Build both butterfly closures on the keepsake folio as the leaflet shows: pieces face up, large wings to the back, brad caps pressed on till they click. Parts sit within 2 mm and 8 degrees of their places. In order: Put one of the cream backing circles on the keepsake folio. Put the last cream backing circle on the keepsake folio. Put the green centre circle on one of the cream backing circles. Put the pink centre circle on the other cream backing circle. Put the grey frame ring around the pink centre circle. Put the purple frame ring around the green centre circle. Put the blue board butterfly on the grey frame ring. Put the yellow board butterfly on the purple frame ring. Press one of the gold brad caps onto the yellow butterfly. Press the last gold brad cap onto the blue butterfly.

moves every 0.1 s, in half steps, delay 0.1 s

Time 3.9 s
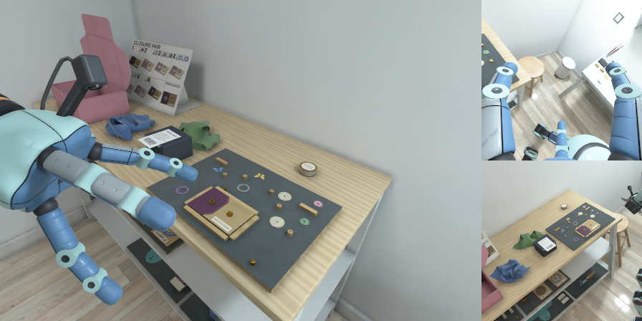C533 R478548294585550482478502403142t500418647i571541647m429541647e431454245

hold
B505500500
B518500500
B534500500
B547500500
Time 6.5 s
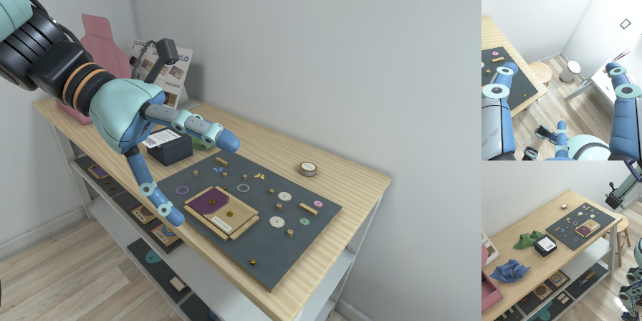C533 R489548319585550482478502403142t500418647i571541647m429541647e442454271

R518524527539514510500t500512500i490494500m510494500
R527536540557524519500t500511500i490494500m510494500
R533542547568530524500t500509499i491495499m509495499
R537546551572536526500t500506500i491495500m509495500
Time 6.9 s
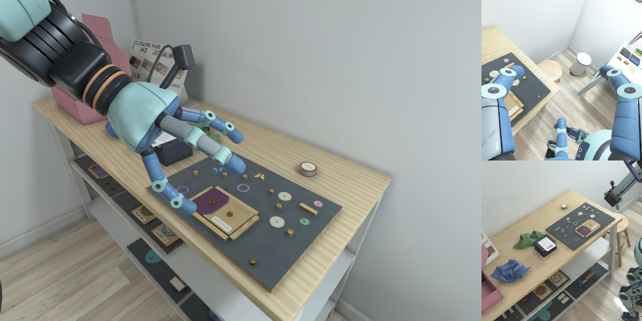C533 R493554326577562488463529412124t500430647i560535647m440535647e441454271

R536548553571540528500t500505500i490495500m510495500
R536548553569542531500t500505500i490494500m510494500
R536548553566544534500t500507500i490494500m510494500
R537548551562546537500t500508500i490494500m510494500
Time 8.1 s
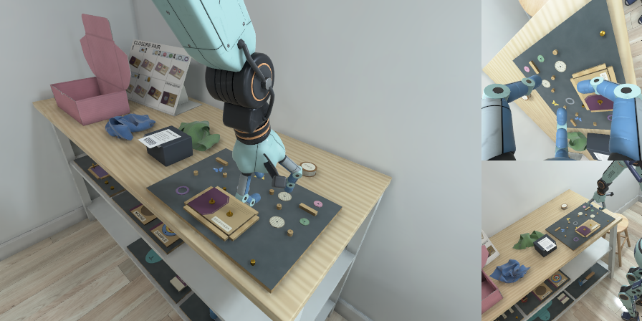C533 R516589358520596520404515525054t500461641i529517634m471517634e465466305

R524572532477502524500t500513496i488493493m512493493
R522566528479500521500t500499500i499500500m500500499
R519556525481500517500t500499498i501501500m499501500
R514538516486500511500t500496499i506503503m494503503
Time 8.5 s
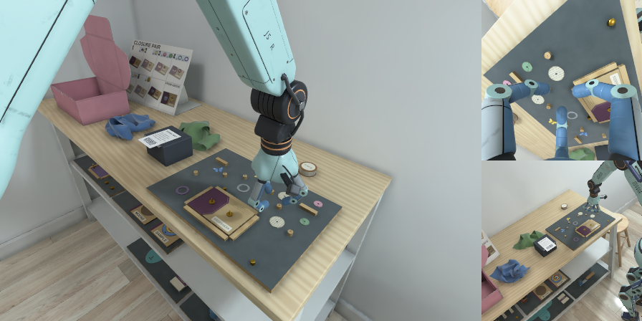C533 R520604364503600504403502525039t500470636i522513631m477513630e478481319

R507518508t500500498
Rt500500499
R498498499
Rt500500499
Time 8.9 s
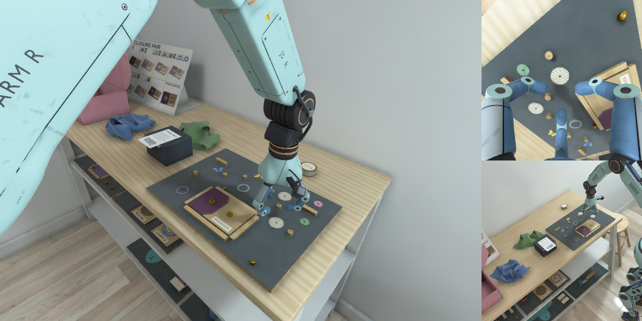C533 R522608366500600500403500525046t500468633i527515633m473515633e479484321

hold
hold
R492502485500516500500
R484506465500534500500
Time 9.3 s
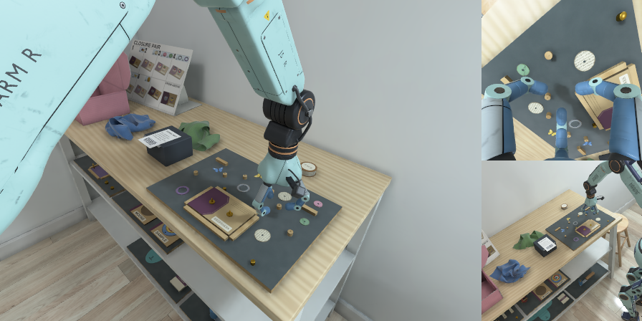C533 R521608365500600500404500527047t500468633i527515633m473515633e479483320

R474512447500552500500
R471518441500558500500
R477528456500544500500
R488532479499522502500
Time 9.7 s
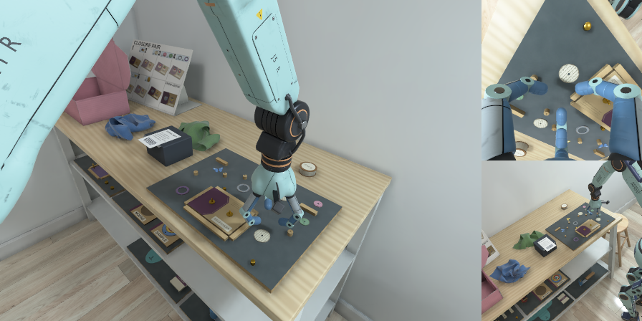C533 R516611355500600500420500560047t500468633i527515633m473515633e478480317

R496522494
R500508500500502500500
R500500500
hold
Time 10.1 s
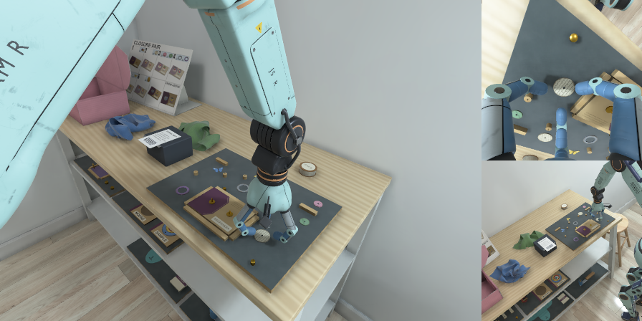C533 R515615353500600500424500565047t500468633i527515633m473515633e479481318

hold
R495502496
R491504491
R492510494
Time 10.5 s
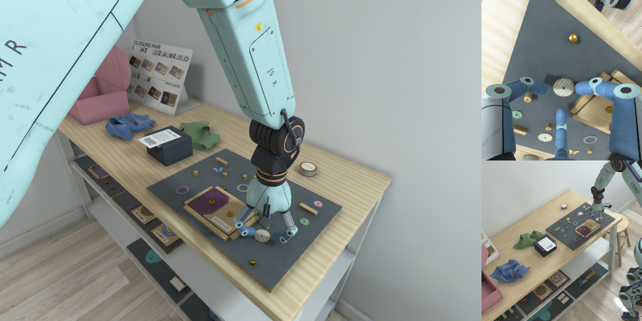C533 R514615352500600500424500565047t500468633i527515633m473515633e479481318

R496516498
R500520500
R500518500
R500510500
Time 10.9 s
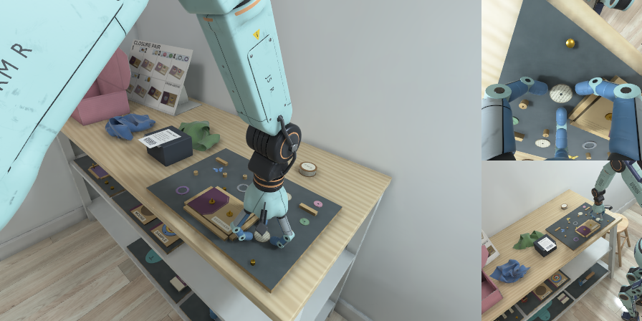C533 R514618352500600500424500565047t500468633i527515633m473515633e480483319

R500504500
hold
Ri500501500
Rt500504500i496498500m504498500
hold
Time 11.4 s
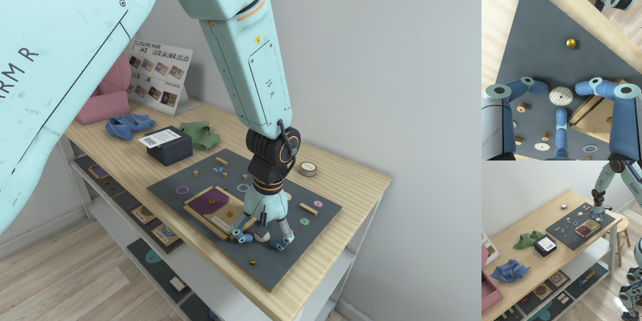C533 R514619352500600500424500565046t500469633i527515633m473515632e480483320

Ri496498500m504498500
Rt500506500i496498500m504498500
Ri496498500m504498500
Ri496498500m504498500
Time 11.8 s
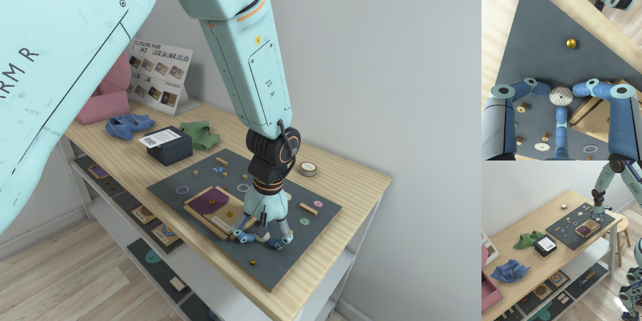C533 R514619352500600500424500565034t500475633i522513632m478513632e480483320

Rt500503500i496498500m500500501
Rt500498500i498499500m499501500
Rt500501499i496498498m504497498
Rt500501498i496497497m505497497
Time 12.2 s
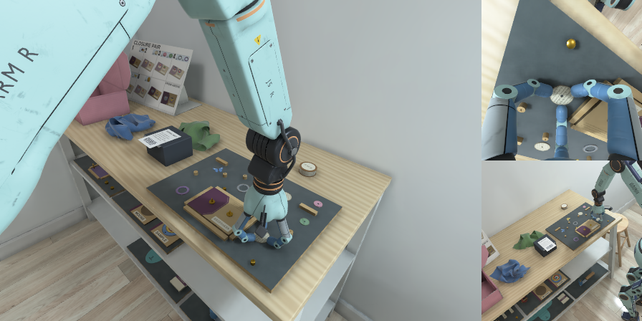C533 R514619352500600500424500565032t500476632i520512633m479512632e480483320

R500500500t500503499i495497498m506497498
R500494500t500503498i495497497m506497497
R500486500t500504498i494497497m507496497
R499470502i493497496m508496496
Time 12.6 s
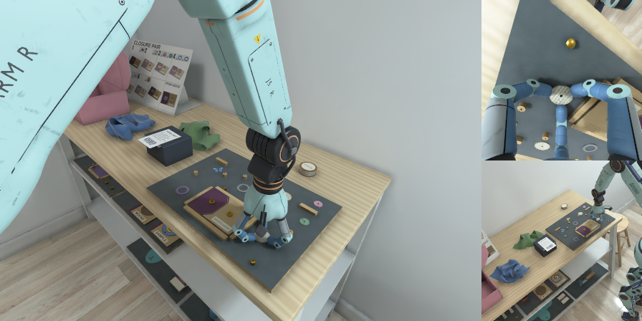C533 R514618352500600500424500565032t500476632i520511632m479512633e480482319

R495458506500506500500t500505498i492497496
R476464531500528500500t500506497i491496495m509495495
R454476558500550500500m510495495
R444488573500560500500t500507496i490495494m511494494
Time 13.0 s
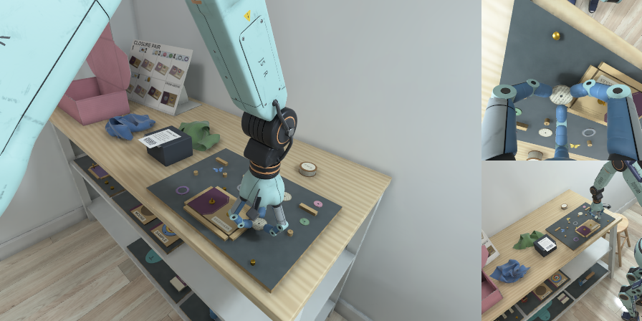C533 R509611358500600501438500578032t500476632i520511632m479512633e474479319

R445496571499560502500i489495494
R456506554499548502500t500508496i489494493m512493493
R473512533500530500500i488494493m513493492
R488508516502516501500
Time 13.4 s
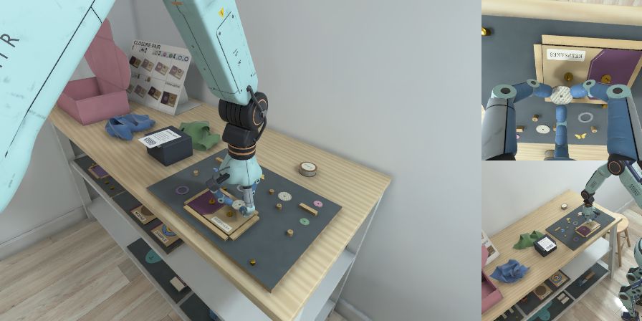C533 R499611370500600500468500595031t500476632i520511632m479512633e470481324

R497502505
R500500500
hold
hold
hold
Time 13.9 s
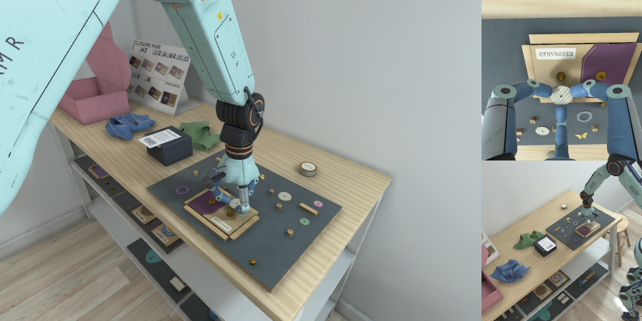C533 R499611371500600500471500596031t500476632i520511632m479512633e470481325

R492500489
R483500481
R479500479
R483500481
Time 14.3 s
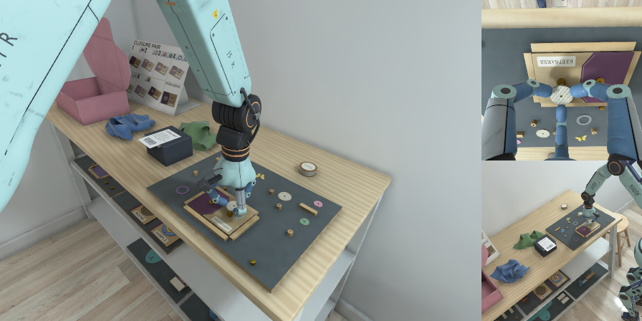C533 R496612368500600500471499596031t500476632i520511632m479512633e469480324

R490500488
hold
R498500499
hold
R500500500
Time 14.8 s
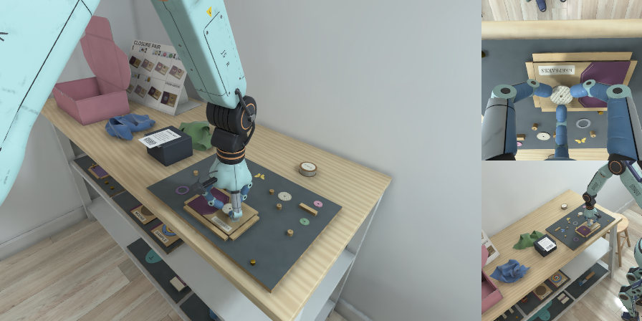C533 R494612366500600500471499596031t500476632i520511632m479512633e468479323

hold
R499504502
R499510502
R500516500
R500520500
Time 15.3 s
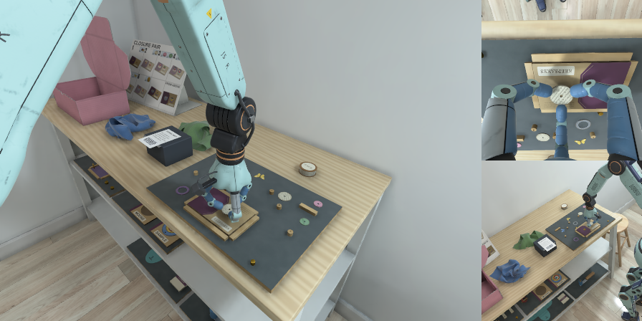C533 R494613366500600500471499596031t500476632i520511632m479512633e468480324

R500520500
R500510500
hold
hold
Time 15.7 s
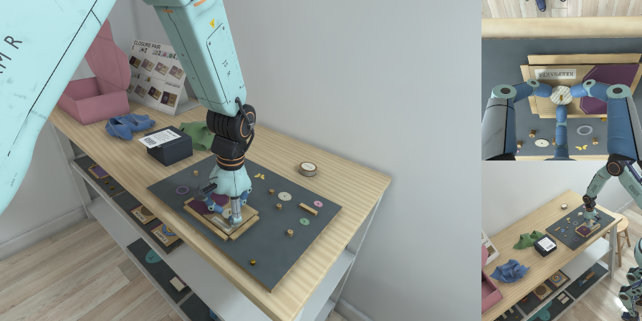C533 R494616366500600500471499596032t500476632i520511633m479512633e469481325

Rt500504498i494497497m507496497
Rt500500501i499500500m501500500
Rt500498500i502501500m498501500
R502500501500498500500t500495500i504502500m496502500
R511482505500492500500t500494500i505503500m495503500
R526464515500484500500t500496500
R556468532500464500500t500499500m498501500
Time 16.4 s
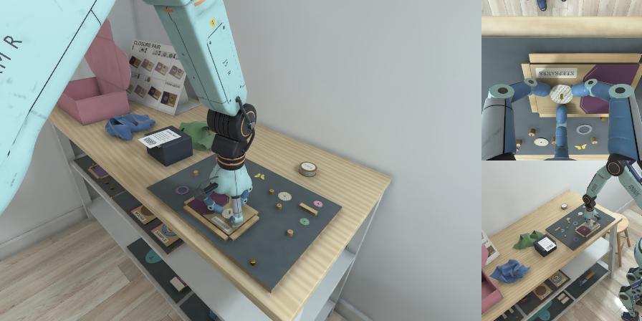C533 R495614367500600500468499595039t500472633i523513633m476513633e469481324

R586486546500444500500i501501500
R601498553500436500500
R602500556500436500500
R600502555501436498500
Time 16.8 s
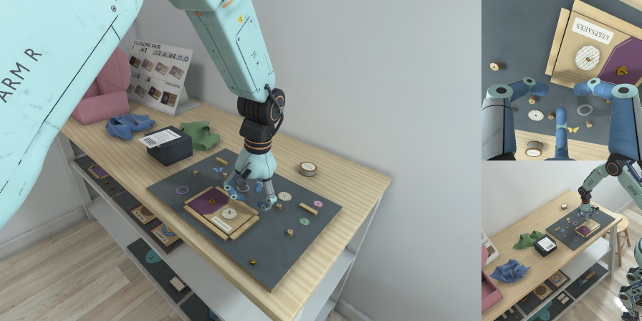C533 R512610376499600500436499577043t500470633i525514633m474514633e476486326

R595508551501438498500
R569522536501456498500
R537532520503476499500
R514522509503490499500
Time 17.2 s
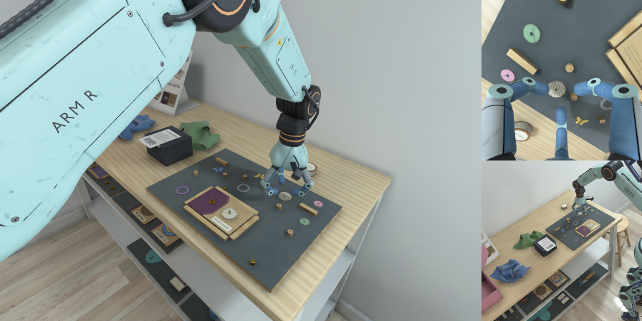C533 R531612386499600499410500544043t500470633i525514633m474514633e486500331

R503508504
hold
hold
R499502502
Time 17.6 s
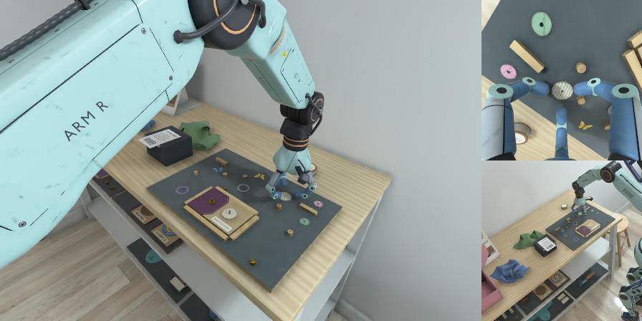C533 R533615387499600500408499540043t500470633i525514633m474514633e487503332

R498506504500498500500
R498512504
R499516502
R500518500
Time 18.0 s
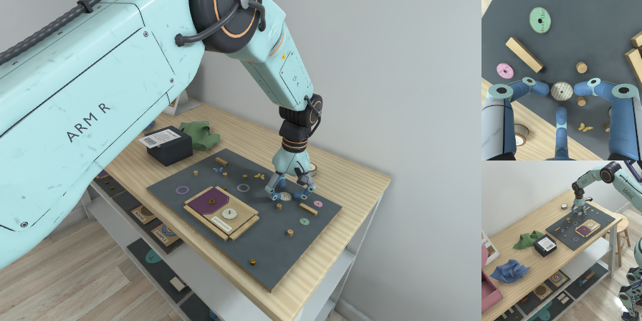C533 R532617388499600500408499539043t500470633i525514633m474514633e487504333

R500516500
R500510500
hold
hold
Rt500506500i496498500m504498500
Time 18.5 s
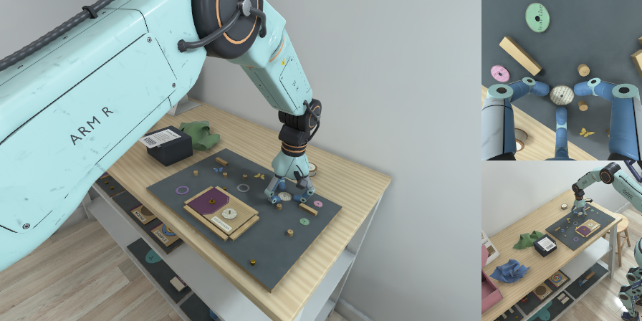C533 R532619388500600500408499539043t500471632i525514632m474514632e488505334

hold
Ri496498500m504498500
Rt500503500i496498500m504498500
Rt500502500i496498500m504498500
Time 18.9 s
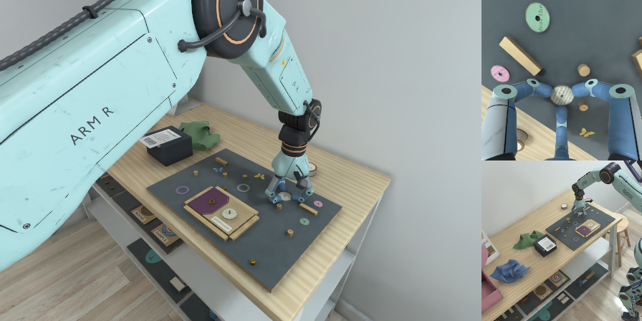C533 R532619388500600500408499539032t500476632i521512632m479512632e488505334

Rt500502500i496498500m504498500
R498504499t500499499i498499499m502499499
Rt500502498i495497497m505498497
R500500500i495498497
R501494498
R496476498500502500500m505498498
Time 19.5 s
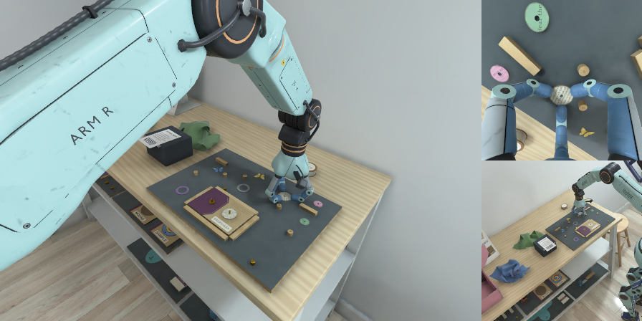C533 R532619387499600500408499539032t500476632i521511632m479512632e487505333

R489456499500506500500i494497497m506497497
R462454495498520499500t500504498
R423470489498542499500i493497496m507496496
R393486486500558500500t500505498i492496496m508496496
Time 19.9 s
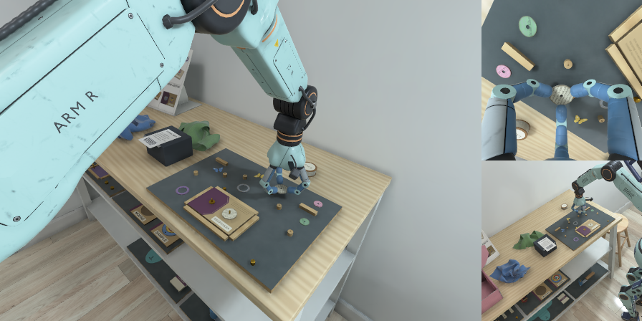C533 R524611386500600500416500554032t500476632i521511632m479511632e481496331

R384494486500562500500m509496495
R383498485499564502500t500506497i491495495m509495495
R385500484499564502500i490495494m510495494
R400504487499556502500t500507496i489494494m511494494
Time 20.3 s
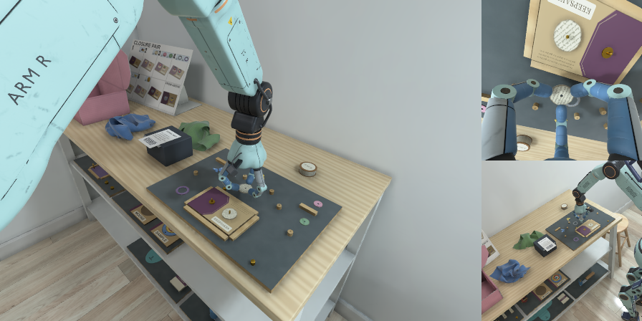C533 R502610384500600501445500583032t500476632i521511632m479511632e472487330

R423508489499542502500
R456510494499524502500t500508496i488494493m512494493
R483506498499510502500
hold
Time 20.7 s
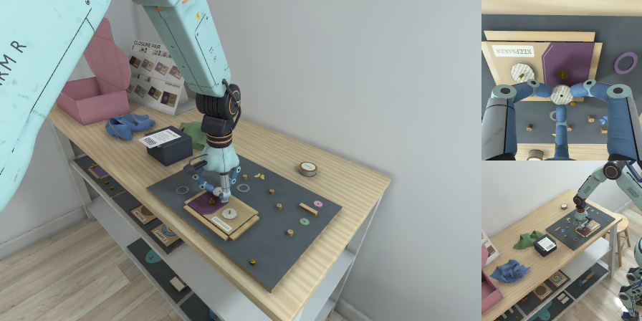C533 R487611382500600500469500595032t500476632i521511632m479512632e464483330

R500500500
hold
R495500493
R487502485
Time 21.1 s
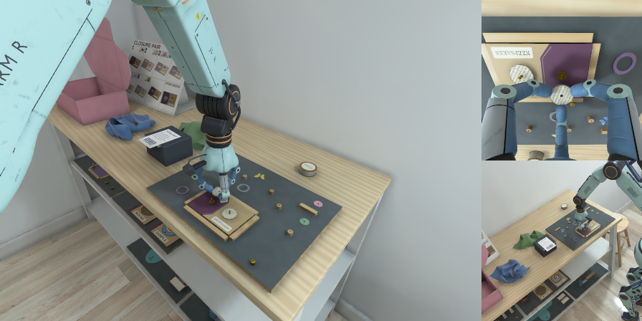C533 R487612381500600500469500595032t500476632i521511632m479512632e464483329

R481502480
R479500479
R484500483
hold
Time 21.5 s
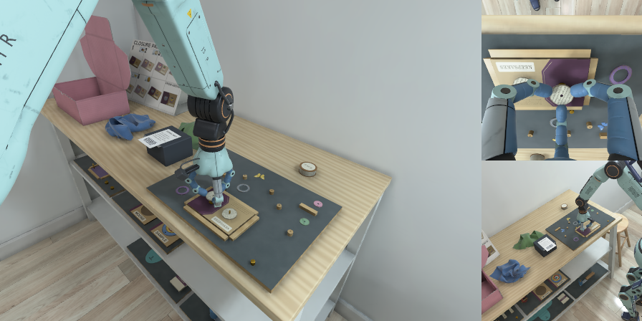C533 R483612377500600500469500595032t500476632i521511632m479512632e462481328

hold
hold
R500502500
R499504502
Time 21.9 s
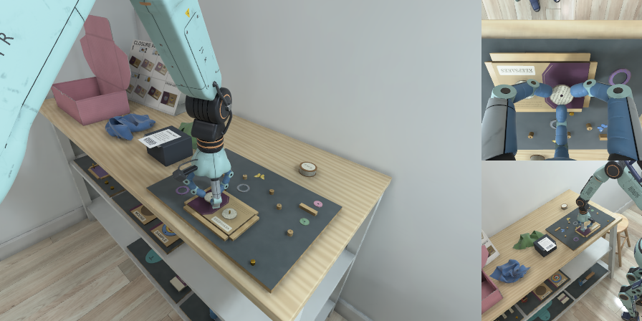C533 R483612377500600500469500595032t500476632i521511632m479512632e462481328

R499508502
R500514500
R500518500m511493493
R500518500
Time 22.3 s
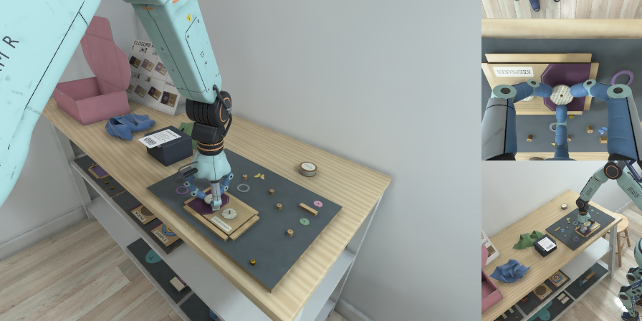C533 R483615377500600500469500595032t500476632i521511632m479512632e463482329

R500512500
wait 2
R500502500t500504498i494497497m506496497
Rt500499500i499500500m501500500
Rt500498500i502501500m498501500
R503500499t500496500i503502500m497502500
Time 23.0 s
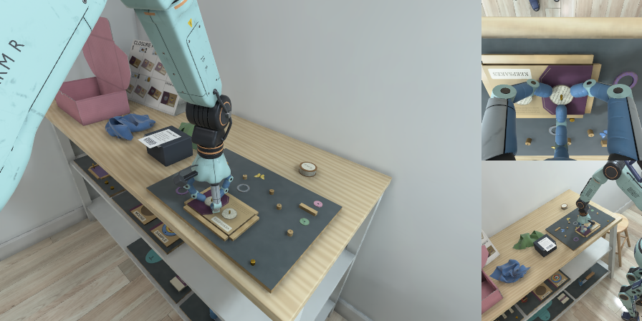C533 R483616377500600500469500595032t500475632i521511632m479511632e463483330

R508484497500504500500
R521466494500508500500t500498500
R553468488500518500500i501501500
R584484483500528500500i501501500
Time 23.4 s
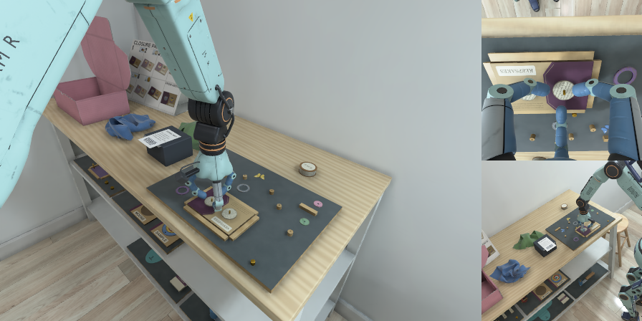C533 R486611376500600500473500596039t500472632i523513632m476513632e465481326

R599494479500532500500m500501500
R604498477500534500500
R603500477499534497500
R600500477499534497500
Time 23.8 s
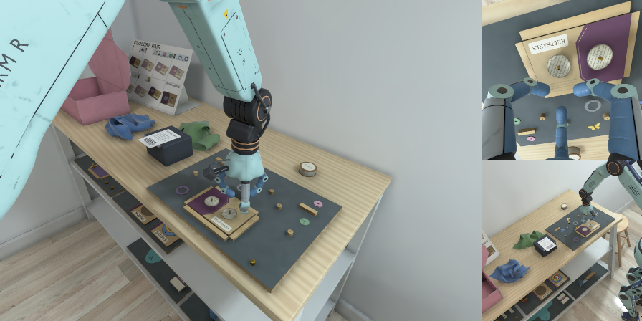C533 R508610372499600501497499600040t500472632i524514632m476514632e475483324

R602500478500534500500
R602502478500534500500
R600504477499534497500
R590508479499532497500
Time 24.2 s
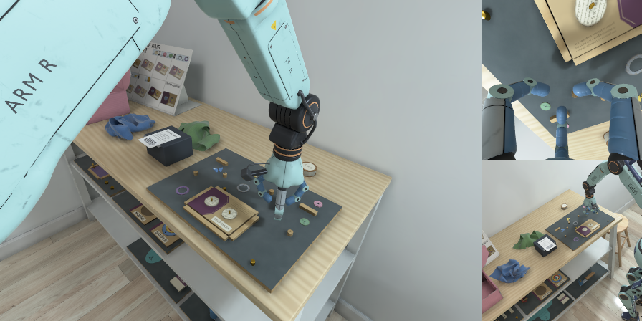C533 R530610367499600500523500597040t500472632i524514632m476514632e486489322

R562520486501522498500
R533532492501510498500
R512524497
R503508499500502500500
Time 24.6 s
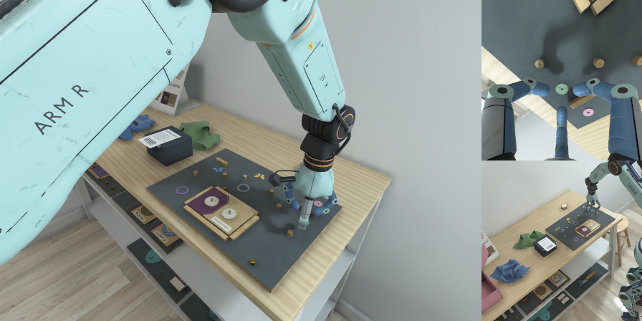C533 R541615364500600500536500593040t500472632i524514632m476514632e491495322

hold
hold
R498510504t500501500
R498518504t500503499i496498498m503498498
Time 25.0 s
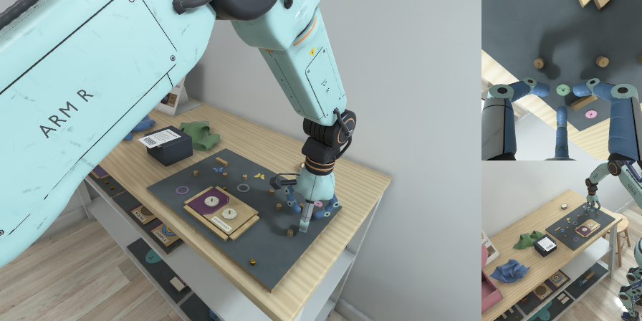C533 R541615364500600500537500593040t500472632i524514632m476514632e492495322

R499520502t500503500i497499500m502498500
R499516502t500503499i496498498m504497498
R500510500t500506498i493496497m508496497
R500504500t500501500i498499500m502499500
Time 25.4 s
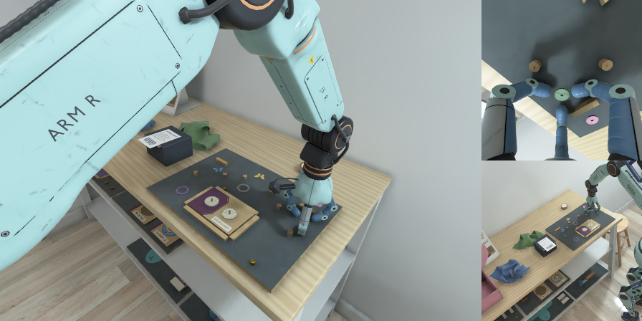C533 R541619364500600500537500593032t500475632i521512631m479512631e493497323

Rt500503499i495497498m504498498
Rt500497502i504502503m496502503
Rt500503501i498499502m502499502
Rt500503501
Rt500505501i497498501m503498501
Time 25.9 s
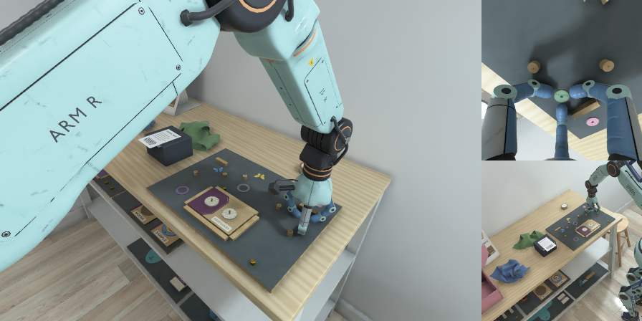C533 R541619364500600500537500593025t500479632i518510632m483510632e493497323

R500502500500498500500t500504500i496498500m504498500
Rt500504500i496498500m504498500
Rt500504500i496498500m504498500
Rt500501500i498499500m501499500
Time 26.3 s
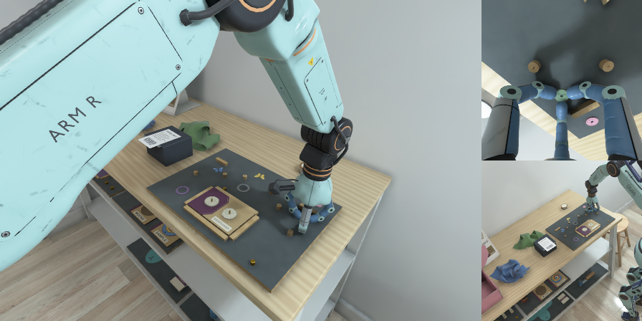C533 R541619364500600500536500593018t500483633i515509633m485509633e493497323

Rt500502498i496497497m504497497
R500502500i495497496
R500496500
R498486499t500503498m505497497
R498470499t500504497i494497496m506497496
R491458500500496500500m507497496
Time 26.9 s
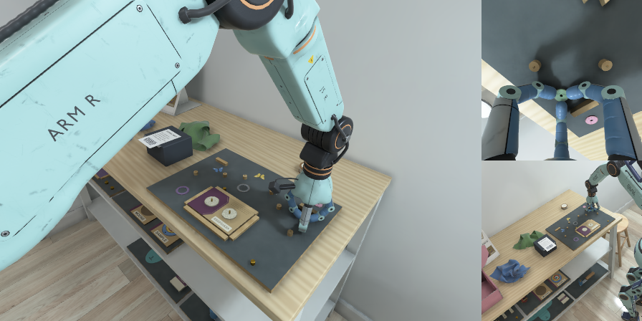C533 R541617364500600500536500593018t500482632i514508632m485508632e492495322

R459462502500482500500t500505497i493496495m508496495
R425476503500468500500
R404486505500462500500t500506496i491495494m509495494
R401494503500460500500
